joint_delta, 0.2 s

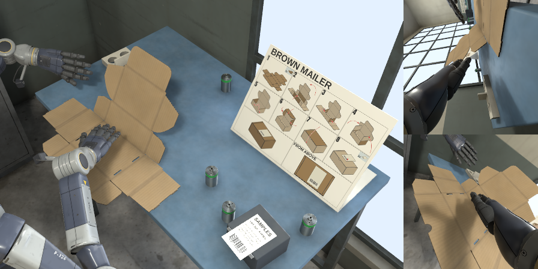R joints 54 56 -91 122 40 -60 26, 432 -48 842, 17 14 -97, 74 63 22, 30, tips 56 104 74, 27 143 97, 4 154 102, -18 145 97, -40 123 85. L joints 65 43 -51 77 101 -63 -129, 606 310 876, 89 -12 -44, 2 97 -24, 29, tips 56 -104 74, 26 -143 97, 4 -153 102, -18 -145 97, -40 -123 85. Torso joints 471. Base. Camera 117 -858 1864, 45 50 -75, 74 -67 0

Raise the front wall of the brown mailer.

R503507494498502508503501i500500500m500500500r500499500l500500500 L500499500499500500498499t500500500i500500500m500500500l500499500 B500500500
